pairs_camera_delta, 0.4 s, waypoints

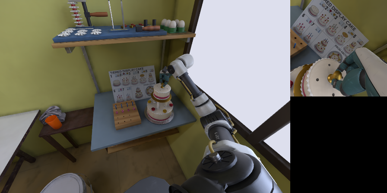R 121 -84 725, -5 74 67, -50 -60 62, 2, tips 15 35 124, 16 59 125, 7 45 63, -10 44 55, -22 42 51. Base. Head -32 40. Camera 698, 0 -76 -65

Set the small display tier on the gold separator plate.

position x=+1 y=+4 z=+4 grip=-2 thumb thumb_x=+1 thumb_y=+13 thumb_z=-4 index index_x=+2 index_y=-13 index_z=-5 middle middle_x=+0 middle_y=-1 middle_z=+0 ring ring_x=+0 ring_y=-1 ring_z=+0 little little_x=+1 little_y=-1 little_z=+0
